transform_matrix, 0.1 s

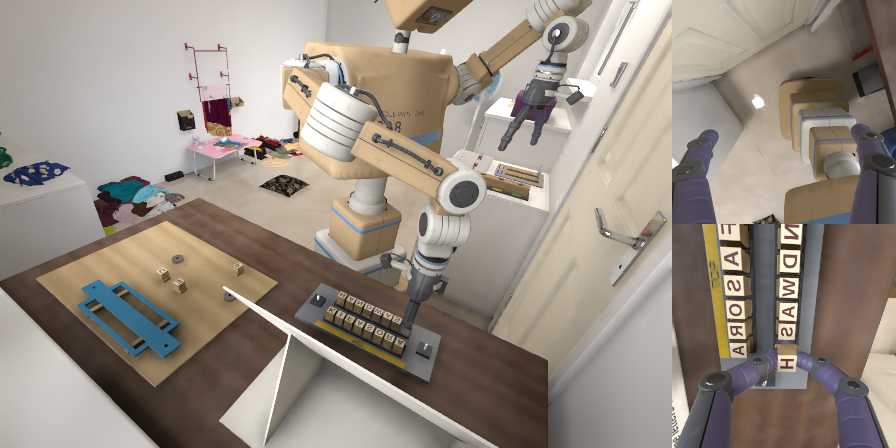R 439 -228 800, -3 2 -100, -49 87 3, 11, tips 0 -11 145, 0 16 146. L 309 202 1089, 0 0 -100, 0 -100 0, 126, tips 0 75 146, 0 -74 147. Base. Camera 693 -632 1292, -68 50 -54, 54 84 10
right matrix: -0.869 -0.494 -0.031 0.439 -0.494 0.869 0.020 -0.228 0.017 0.033 -0.999 0.800; gripper: 0.011; thumb: 0.000 -0.011 0.145; index: 0.000 0.016 0.146
left matrix: 1.000 -0.001 0.000 0.309 -0.001 -1.000 0.001 0.202 0.000 -0.001 -1.000 1.089; gripper: 0.126; thumb: 0.000 0.075 0.146; index: 0.000 -0.074 0.147
base: 0.000 0.000 0.000

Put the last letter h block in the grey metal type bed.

right matrix: -0.869 -0.494 -0.030 0.438 -0.494 0.869 0.018 -0.228 0.017 0.031 -0.999 0.788; gripper: 0.000; thumb: 0.000 0.016 0.128; index: 0.000 -0.026 0.118
left matrix: 1.000 -0.001 0.001 0.309 -0.001 -1.000 0.002 0.202 0.001 -0.002 -1.000 1.089
